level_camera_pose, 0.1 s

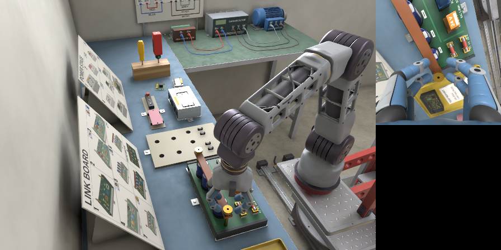R 105 615 455, 1 100 7, 99 0 -12, 31, tips 18 -24 147, 18 24 147, -18 24 147, -18 -24 147. Base. Camera 715, 0 62 79, 100 0 0
R526654364501600507599500488031t500500500i500500500m500500500r500500500 B500500500

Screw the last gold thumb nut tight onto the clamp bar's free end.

R524654364497600507594500533031t500499500i500501500m500501500
